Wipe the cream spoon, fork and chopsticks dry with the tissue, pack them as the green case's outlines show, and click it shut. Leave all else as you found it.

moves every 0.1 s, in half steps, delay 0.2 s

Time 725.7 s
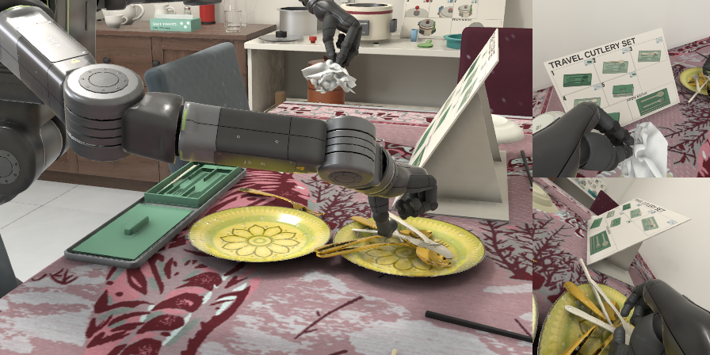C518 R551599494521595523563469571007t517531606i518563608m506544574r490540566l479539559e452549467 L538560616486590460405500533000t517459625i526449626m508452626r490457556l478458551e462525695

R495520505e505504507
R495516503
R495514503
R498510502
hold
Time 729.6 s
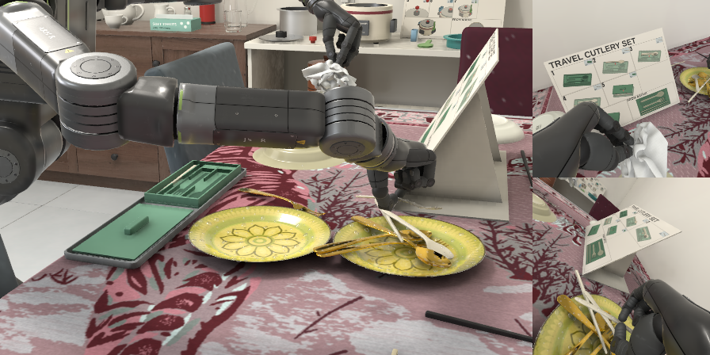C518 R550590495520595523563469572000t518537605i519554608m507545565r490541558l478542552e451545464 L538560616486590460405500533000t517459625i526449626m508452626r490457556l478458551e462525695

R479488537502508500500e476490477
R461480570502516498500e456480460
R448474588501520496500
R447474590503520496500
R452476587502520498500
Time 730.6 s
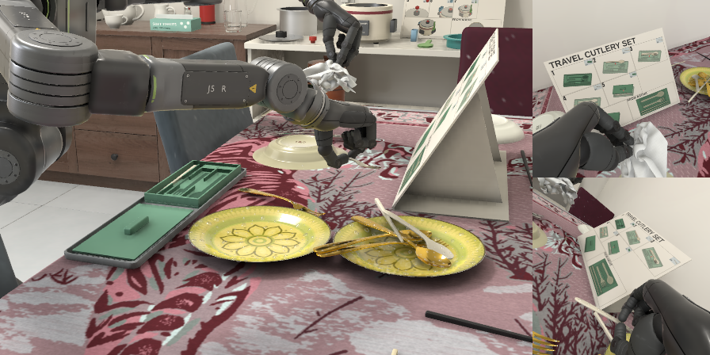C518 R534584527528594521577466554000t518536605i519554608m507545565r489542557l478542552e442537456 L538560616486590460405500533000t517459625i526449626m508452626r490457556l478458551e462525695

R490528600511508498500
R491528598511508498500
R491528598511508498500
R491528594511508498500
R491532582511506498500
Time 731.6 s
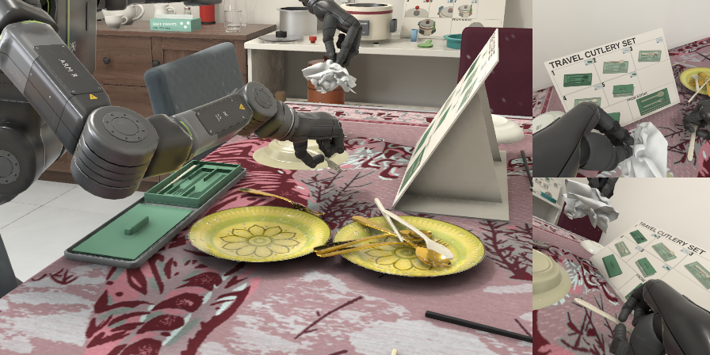C518 R530600570533589531582457538000t518536606i519554608m507545565r489542557l478542552e451568479 L538560616486590460405500533000t517459625i526449626m508452626r490457556l478458551e462525695

R498530500
R498522498
R500512498
hold
R498502500
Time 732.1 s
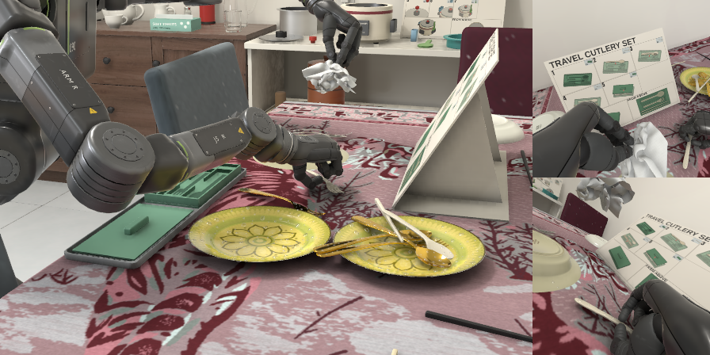C518 R530609570533589532581456539000t518536606i519554608m507545565r489542557l478542552e449572481 L538560616486590460405500533000t517459625i526449626m508452626r490457556l478458551e462525695

hold
hold
hold
Rt500501500i501497498
Ri500499499
Rt500499500i500501500
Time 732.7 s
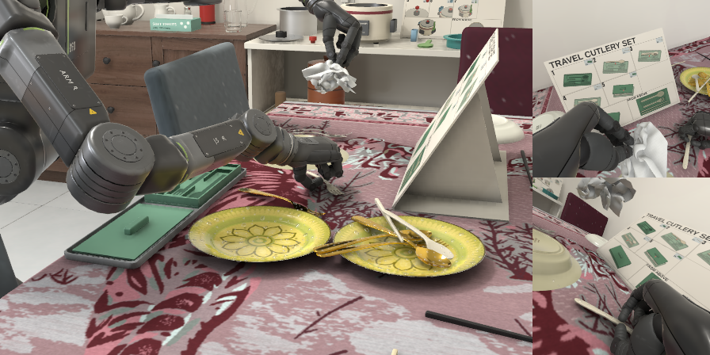C518 R530609570533589531581457539000t517536605i519554608m507545565r489542557l478542552e449572481 L538560616486590460405500533000t517459625i526449626m508452626r490457556l478458551e462525695

Rt500498500i500502500
Rt500497501i500502500
Rt500496501i500503500
Rt500492502i499508500m500499502r500500502l500500502
Rt500490502m500499505l501498503
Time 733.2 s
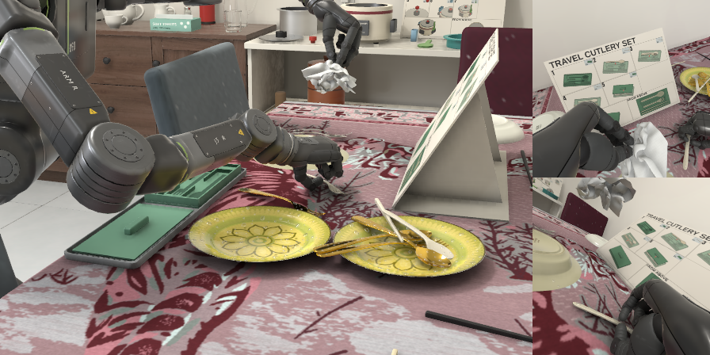C518 R530609570533589531581457539000t517535605i519556608m507545565r489542557l478542552e449572481 L538560616486590460405500533000t517459625i526449626m508452626r490457556l478458551e462525695

Rt500489503m500500506r500498506l500499502
Rt500489503m500500506l501498504
Rt500489503m500500505r500500504
Rt500489502r500500502l501499503
Rr500500502
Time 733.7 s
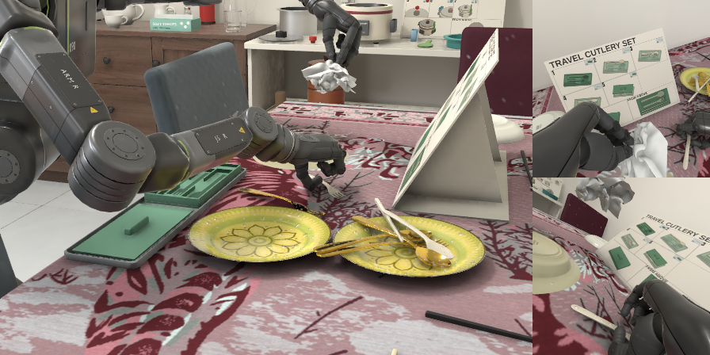C518 R530608571533589532581456539008t518531606i518564608m507544572r490540563l478540556e450571481 L538560616486590460405500533000t517459625i526449626m508452626r490457556l478458551e462525695

Rl500500502
Rr500500502
Rt499491502
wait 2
R491504492t499492501
R488490490
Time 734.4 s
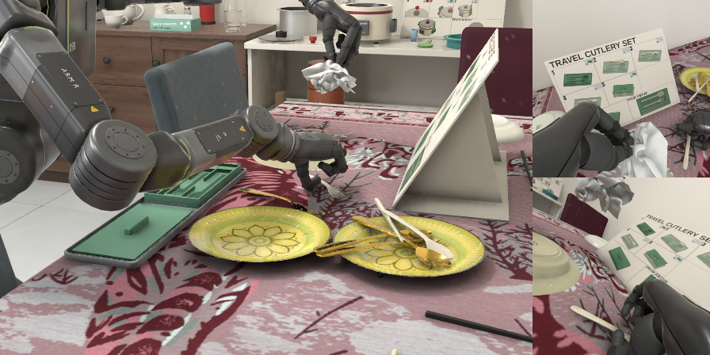C518 R530608571533589531581457539011t518527606i518564608m507544574r490541566l478539560e450571481 L538560616486590460405500533000t517459625i526449626m508452626r490457556l478458551e462525695

R488472488
R488454490t500499500
R490438490t501507498e508468479
R492430490t501509500e512462478
R490422486t501508499e511456473
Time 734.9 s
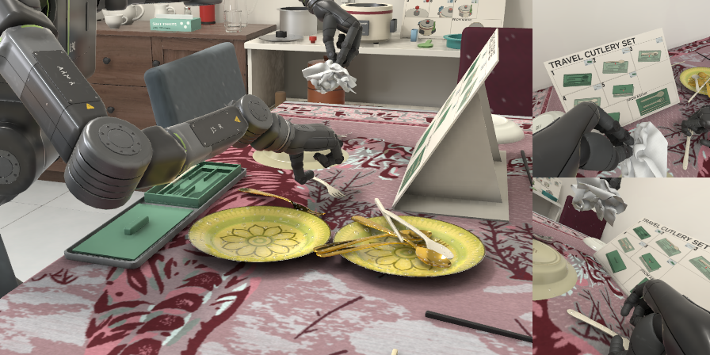C518 R528600568533589531581457538017t517522606i518564608m507544574r490541566l478539560e449567477 L538560616486590460405500533000t517459625i526449626m508452626r490457556l478458551e462525695

R486422477500498500500t500505500
R478434455496492499500t500502500
R470456432494484501500
R465472414492480501500
R462480406492478501500
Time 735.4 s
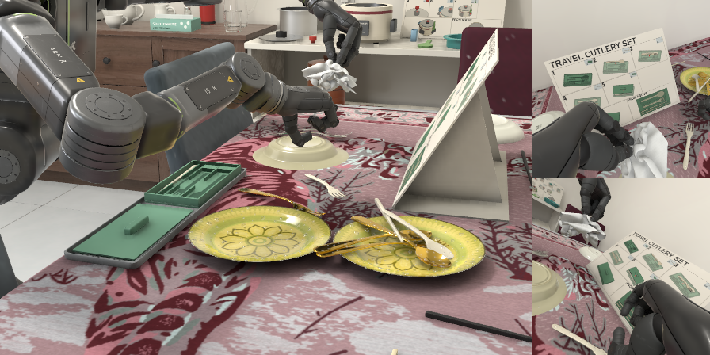C518 R523583559531590531579457544008t518530606i518564608m507544574r490541566l478539560e448554466 L538560616486590460405500533000t517459625i526449626m508452626r490457556l478458551e462525695

R462486406492478501500
R462486404490478500500
R462486406490480500500
R462486406492480501500
R462486408491480503500
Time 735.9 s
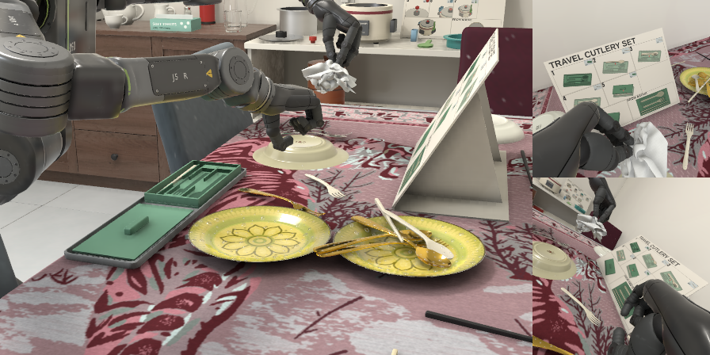C518 R513579534526592528569462561009t518530606i518564608m507544574r490541566l478539560e430534450 L538560616486590460405500533000t517459625i526449626m508452626r490457556l478458551e462525695

R464486406492480501500
R472488430494484501500
R486494467
hold
R500500502500498500500
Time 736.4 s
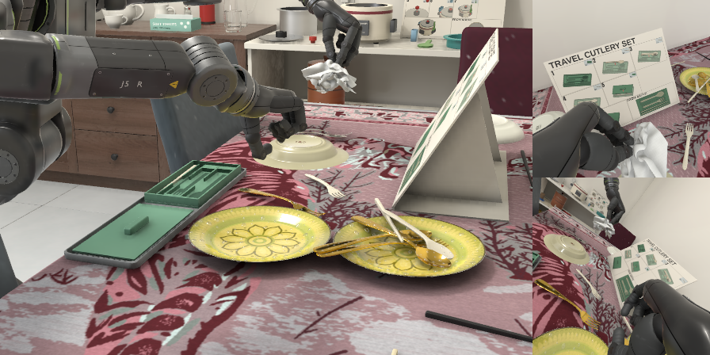C518 R506576515522594526560466572009t518530606i518564608m507544574r490541566l478539560e416528445 L538560616486590460405500533000t517459625i526449626m508452626r490457556l478458551e462525695

hold
hold
L483516479510488500500
L471536456518474499500
R498498500 L465544443523470498500
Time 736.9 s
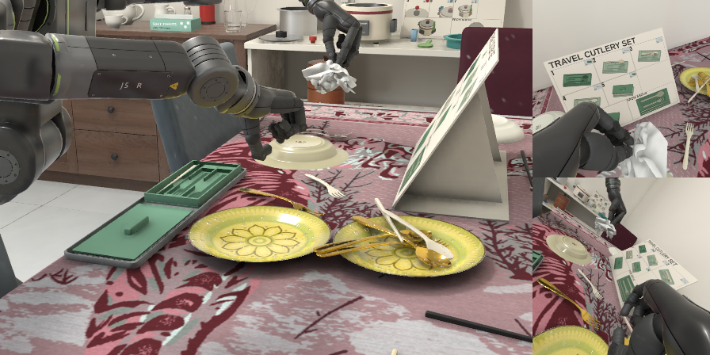C518 R506576515522594527559466573009t518530606i518564608m507544574r490541566l478539560e417529445 L537561615487591462404499530000t517459625i526449626m508452626r490457556l478458551e462525694

L467542443523470498500
L469542444522468500500
L469542446522468500500
L469542446522468500500e547498429
L469544446523468498500e550500415
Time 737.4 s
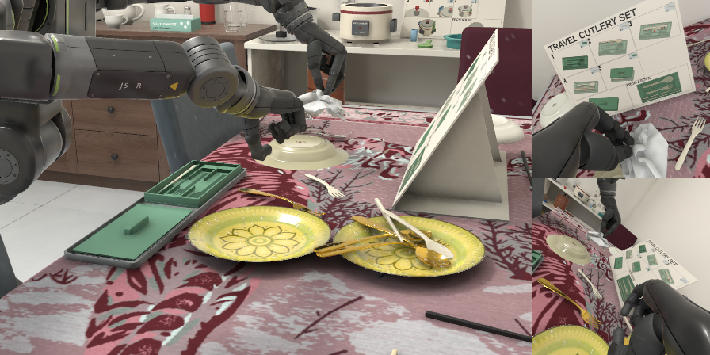C518 R506576515522594527559466573009t518530606i518564608m507544574r490541566l478539560e417529445 L529573601496598479400496501000t518459625i526449626m508453626r490457556l478458551e471524683

L470540450523468498500e544504410
L472544454520470500500e539512407
L476546461516476499500
L483552473512484500500
L488554486
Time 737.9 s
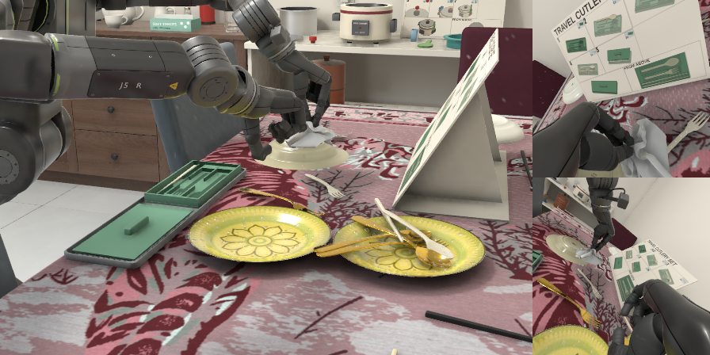C518 R506577515522594527559466573009t518530606i518564608m507544574r490541566l478539560e417529445 L522586588501600497403500474000t518459625i526449626m507453625r490457556l478458551e482526661

L493556495502498500500
L496554499
L498548500
L498538502e499516492
L498530502
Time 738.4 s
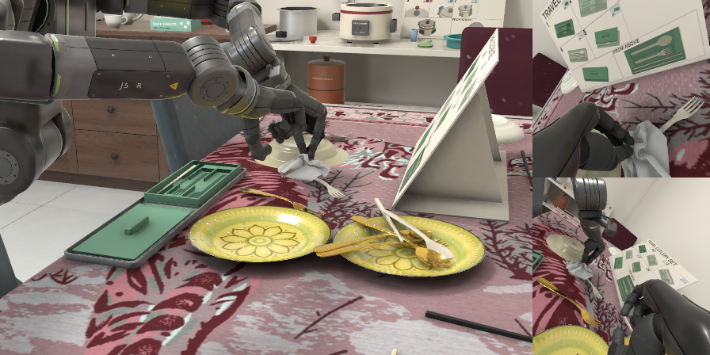C518 R506576515522594527559466573009t518530606i518564608m507544574r490541566l478539560e417529445 L521600586500600500404500471000t518459625i526449626m507453625r490457556l478458551e483535655

L500518498
L503514494
L506504487
L510498477
L511494472
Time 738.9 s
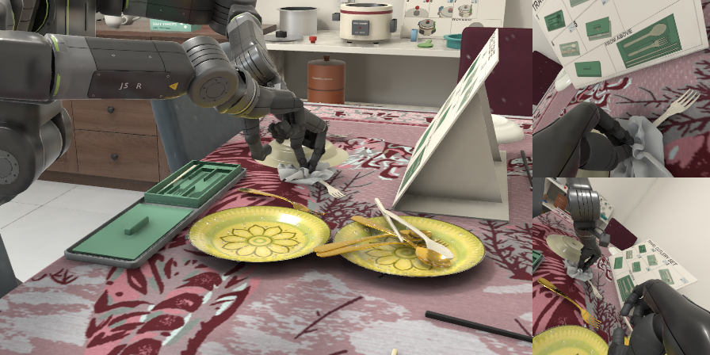C518 R506576515522594527559466573009t518530606i518564608m507544574r490541566l478539560e417529445 L522605584500600500404500471000t518459625i526449626m507453625r490457556l478458551e483537653

L511496472
L511496472
L511494472
L511496472
L511498472
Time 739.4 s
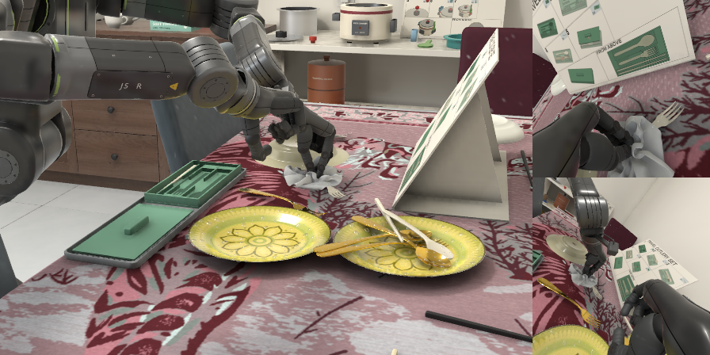C518 R506576515522594527559466573009t518530606i518564608m507544574r490541566l478539560e417529445 L525605577500600500404500471000t518459625i526449626m507453625r490457556l478458551e484538645

L511498472e502496464
L511498473
L511498473
L511500472
L511502472
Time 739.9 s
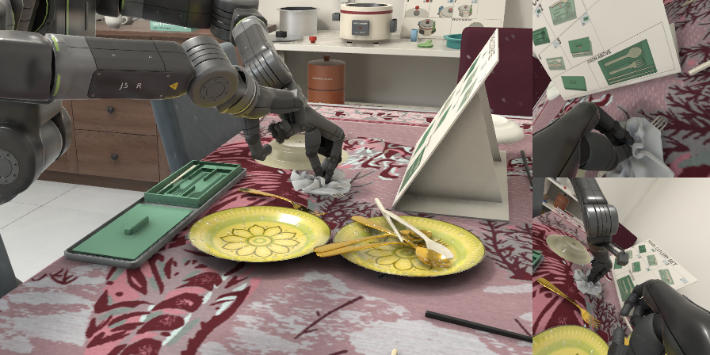C518 R506576515522594527559466573009t518530606i518564608m507544574r490541566l478539560e417529445 L529605569500600500404500471000t518459625i526449626m507453625r490457556l478458551e484538637

L511504472
L511504473
L513502472
L511500472e492522464
L511498472e490530466
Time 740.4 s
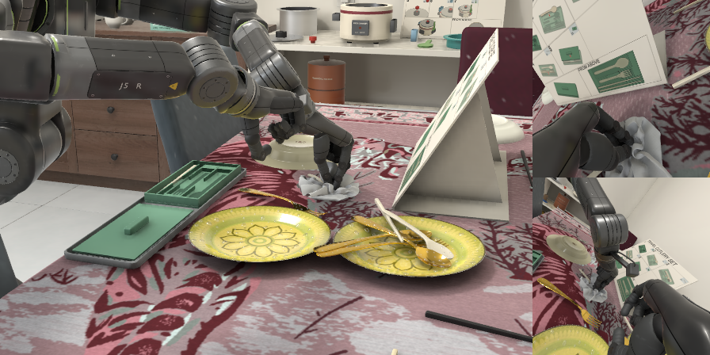C518 R506576515522594527559466573009t518530606i518564608m507544574r490541566l478539560e417529445 L532606561500600500404500471000t518459625i526449626m507453625r490457556l478458551e483539628

L512496478e490524468
L513494482e491514472
L508496499
L501500516
L495500530
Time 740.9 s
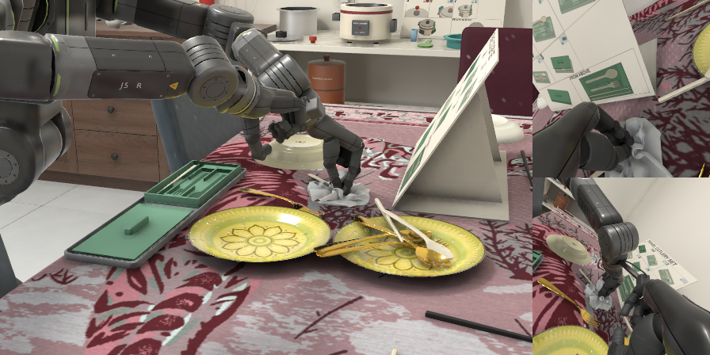C518 R506576515522594527559466573009t518530606i518564608m507544574r490541566l478539560e417529445 L535605555500600500404500471000t518459625i526449626m507453625r490457556l478458551e481544622

L486500530
L483500525
L481500517
L481498503t499483493i495510496m498507496
L484498489t498488496i496508497m498505498l500500499
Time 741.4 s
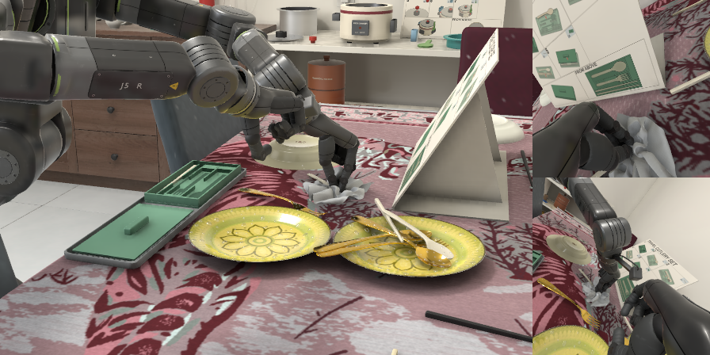C518 R506576515522594527559466573009t518530606i518564608m507544574r490541566l478539560e417529445 L533606561501600500404500471000t518459625i526449626m507453625r490457556l478458551e482545629

Lt498490497i497507498m498504498
hold
Lt499489496i497508497l501500501
L498498502t499488496
hold
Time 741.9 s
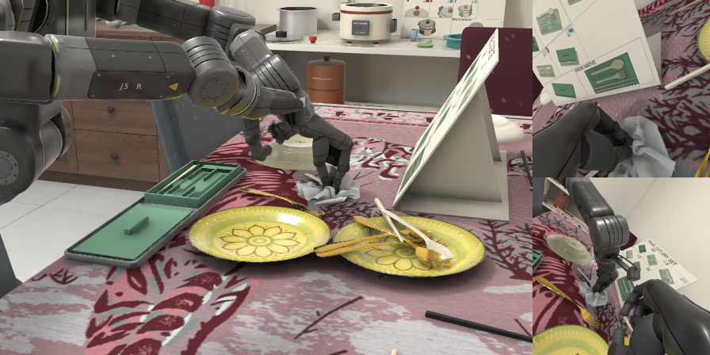C518 R506576515522594527559466573009t518530606i518564608m507544574r490541566l478539560e417529445 L531606560500600500404500471000t517460625i525449626m506454625r490457556l478458551e482545628

Lt499487496
Lm500504498
L501496494i498508497
L507496483t500486495
L511494473
L513494474t499485495
L510496488i497508497m499504497
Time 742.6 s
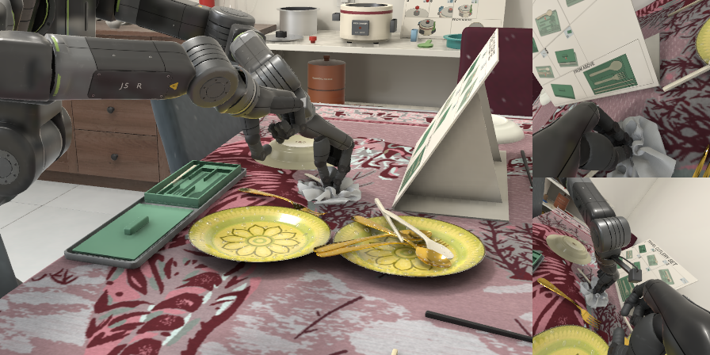C518 R506576515522594527559466573009t518530606i518564608m507544574r490541566l478539560e417529445 L532606557500600500404500471000t517460625i525449626m506454625r490457556l478458551e481545624

L506498509m499505497
L499498526t499484494
L490500531t500484494
L486500530i497509497e505496529
L485498530t500483494
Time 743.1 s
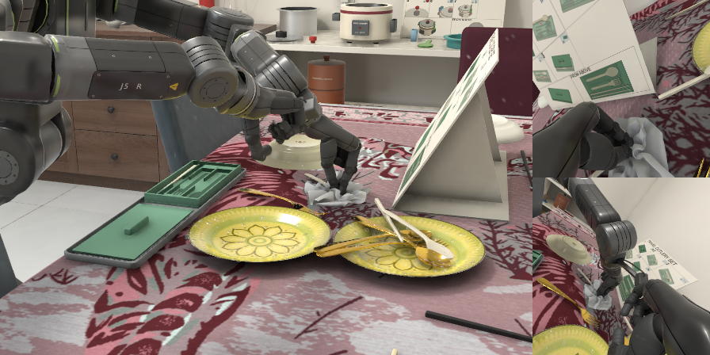C518 R506576515522594527559466573009t518530606i518564608m507544574r490541566l478539560e417529445 L534606558500600500404500471000t516460625i525450626m505455625r490457556l478458551e481545626

L486494532m500505497
L484494532i496509497
L486494532t500482494
L486494532t500482493
L486496532
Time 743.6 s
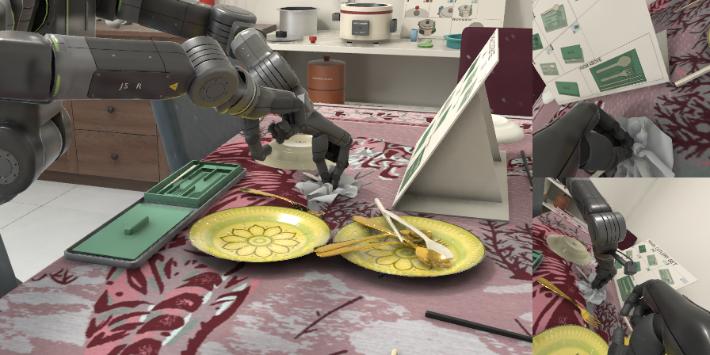C518 R506576515522594527559466573009t518530606i518564608m507544574r490541566l478539560e417529445 L530605565501600500404500471000t516460625i525450626m505455625r490457556l478458551e482545635

L485496530t500481493i496510496m500506496
L485498530
L486498532
L486498532e501494529
L484498532t500480492m499507496
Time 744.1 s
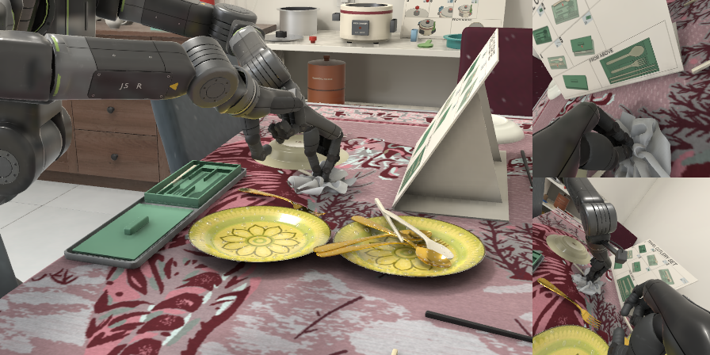C518 R506576515522594527559466573009t518530606i518564608m507544574r490541566l478539560e417529445 L527605573501600500404500471000t516459625i525450626m506454625r490457556l478458551e482545643

L484500532i496510496
L486500532t501479492
L486500532i496511496
L486500530
L485502530
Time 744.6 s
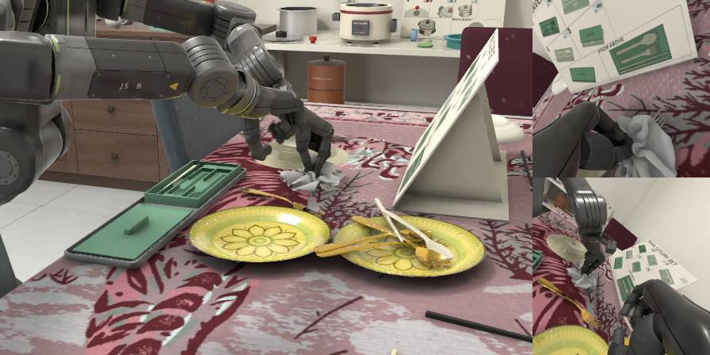C518 R506576515522594527559466573009t518530606i518564608m507544574r490541566l478539560e417529445 L523605581501600500404500471000t516459625i524449626m505455625r490457556l478458551e481545652

L485502530
L488500522
L494494511
L499482504
L500468502e506478499
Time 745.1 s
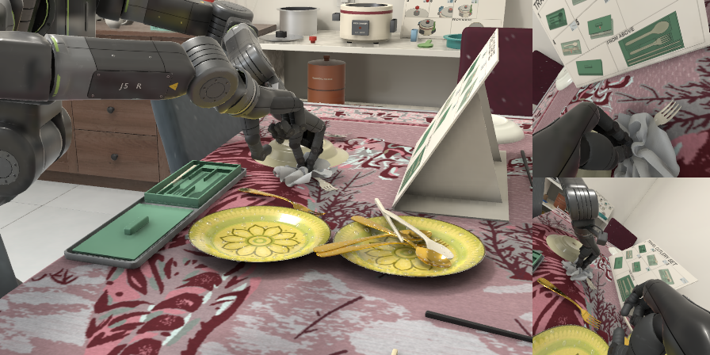C518 R506576515522594527559466573009t518530606i518564608m507544574r490541566l478539560e417529445 L520605587501600500404500471000t516459625i524449626m505455625r490457556l478458551e480545658

L498452502
L498436502
L500422502
L500410500
L503412507498502500500e504452511
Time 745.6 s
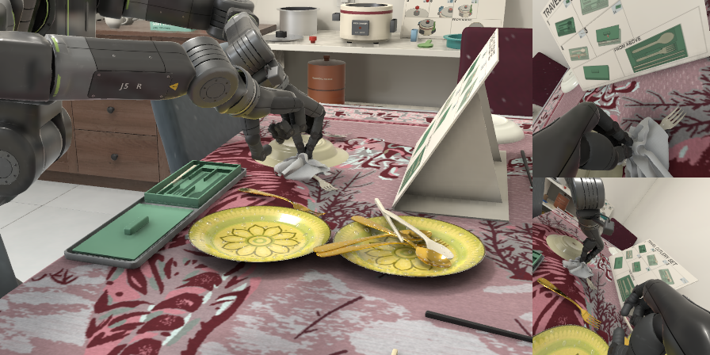C518 R506576515522594527559466573009t518530606i518564608m507544574r490541566l478539560e417529445 L520594588501600500404500471000t516459625i524449626m505455625r490457556l478458551e481538659

L507422516494508501500
L515436531487516502500
L522448545482526501500
L527458554480530500500
L529466556478532500500
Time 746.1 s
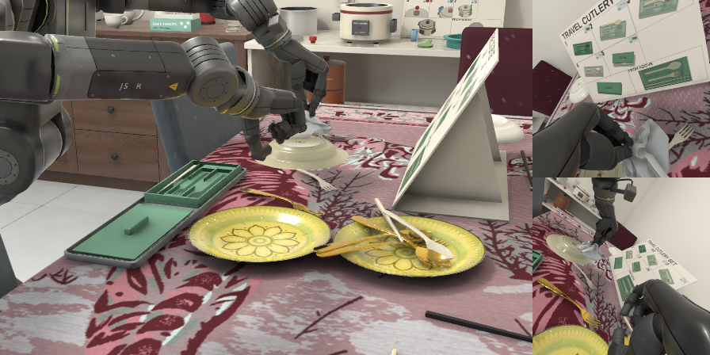C518 R506576515522594527559466573009t518530606i518564608m507544574r490541566l478539560e417529445 L523575591500600493402498479000t516459625i524449626m505455625r490457556l478458551e479530669

L529470554478532500500
L529472554478530500500
L531470556476530500500e457498559
L531472556476532500500
L531470556476532500500
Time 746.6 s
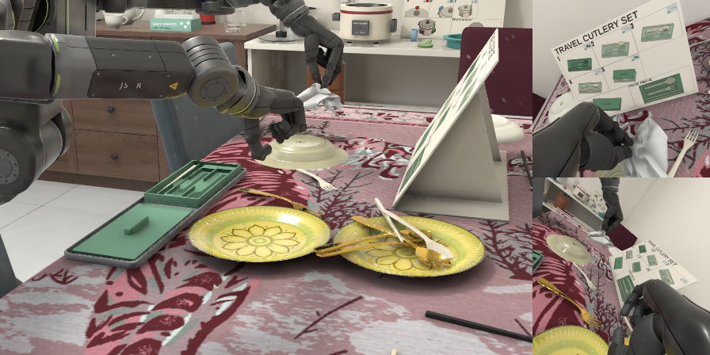C518 R506576515522594527559466573009t518530606i518564608m507544574r490541566l478539560e416529445 L531566604495597475400496508000t516459625i524449626m505454625r490457556l478458551e467530688

L531470554478532500500
L521476540482522499500
L509488520
L499496504498504500500
L498498500
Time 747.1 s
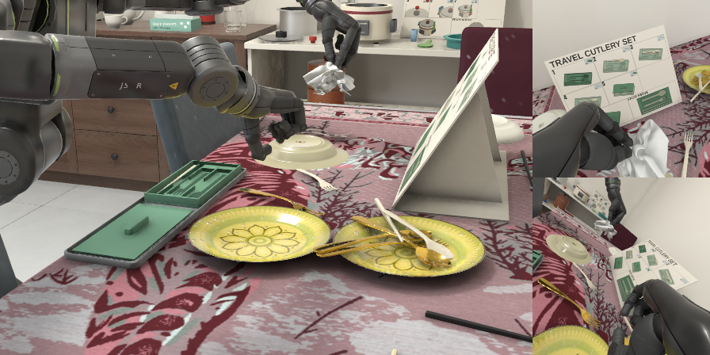C518 R506576515522594527559466573009t518530606i518564608m507544574r490541566l478539560e416529445 L538560616487591460405500532000t516459625i524449626m505454625r490457556l478458551e462531694

L498498500500500500500
hold
hold
hold
hold
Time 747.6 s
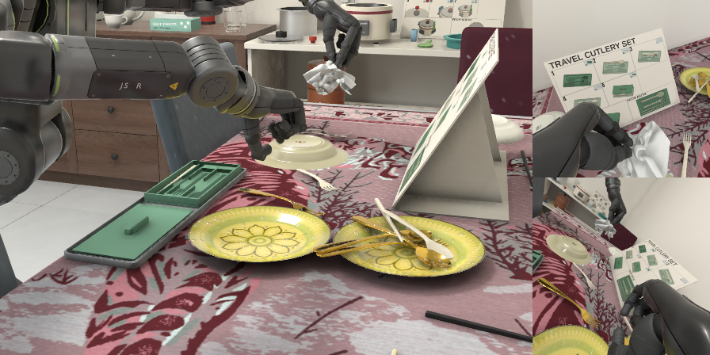C518 R506576515522594527559466573009t518530606i518564608m507544574r490541566l478539560e416529445 L538560616486590460405500533000t516459625i524449626m505455625r490457556l478458551e462531694

hold
hold
hold
hold
hold
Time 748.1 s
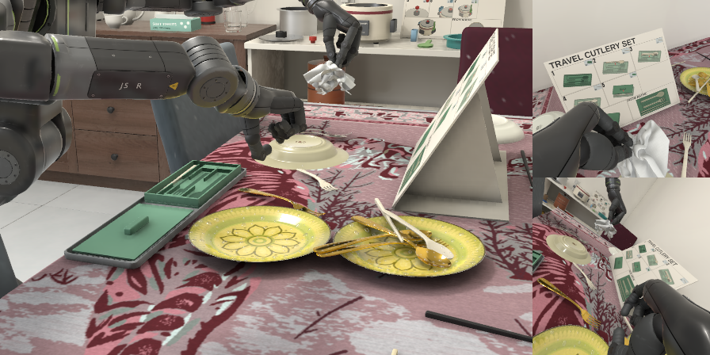C518 R506576515522594527559466573009t518530606i518564608m507544574r490541566l478539560e416529445 L538560616486590460405500533000t516459625i524449626m505455625r490457556l478458551e462531694

hold
hold
hold
hold
hold
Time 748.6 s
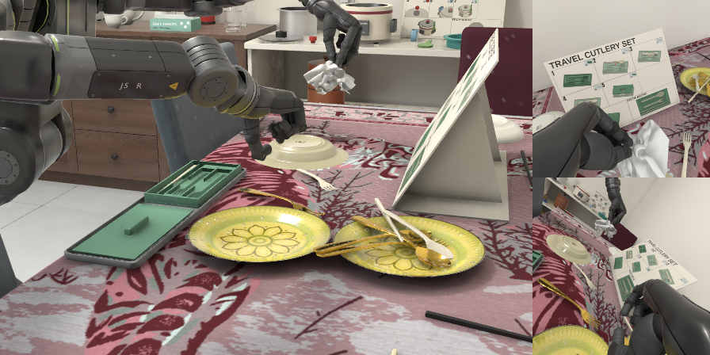C518 R506576515522594527559466573009t518530606i518564608m507544574r490541566l478539560e416529445 L538560616486590460405500533000t516459625i524449626m505455625r490457556l478458551e462531694

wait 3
L496502497502498500500
L488516476510488500500
L481532450516476501500
L475540435520470500500
L475540433522468500500
L475540435522468500500
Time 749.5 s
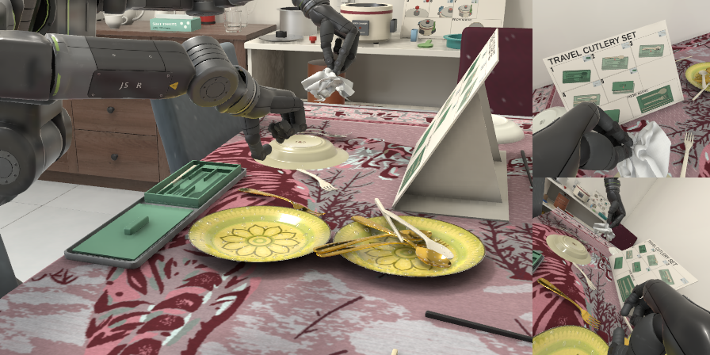C518 R506576515522594527559466573009t518530606i518564608m507544574r490541566l478539560e416529445 L535565609490593466402497521000t516459625i524449626m505455625r490457556l478458551e466531690

L475540435522468500500
L475540437521470498500e547500421
L477540435521468498500
L476540439522468500500
L476542441522468500500
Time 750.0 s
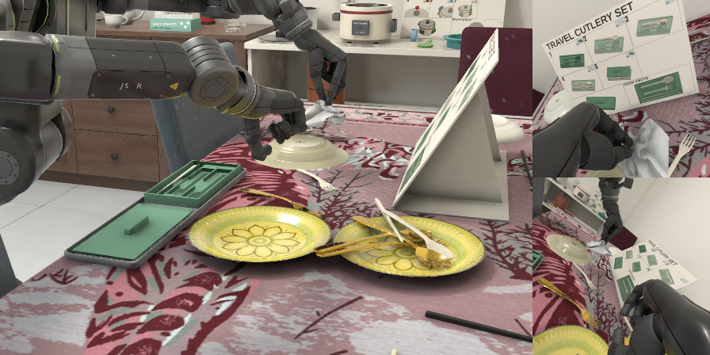C518 R506576515522594527559466573009t518530606i518564608m507544574r490541566l478539560e416529445 L530576593498599483400497493000t516459625i524449626m505455625r490457556l478458551e478532671

L481544450518474499500
L487546461514480500500
L490552478508488499500e505520448
L492554488
L496554497500500500500
